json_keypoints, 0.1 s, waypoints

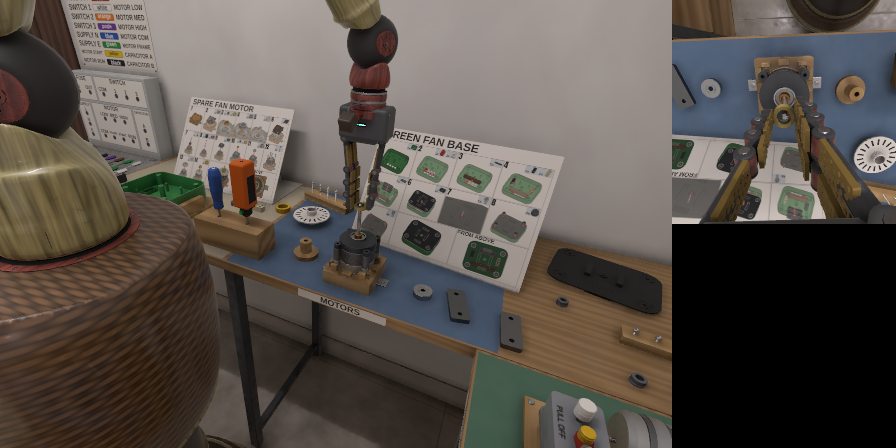R 383 -330 191, 0 0 -100, 11 99 0, 24. Base. Camera -242 -489 484, 83 28 -48, 33 -94 3
{"arm": {"points": [383.1, -330.2, 311.3, 380.8, -351.9, 191.2, 385.4, -308.0, 191.4]}, "base": [0.0, 0.0, 0.000]}

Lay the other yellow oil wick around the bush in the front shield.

{"arm": {"points": [382.9, -330.0, 291.3, 381.1, -351.6, 171.3, 385.1, -308.2, 171.3]}, "base": [0.7, -0.1, 0.000]}
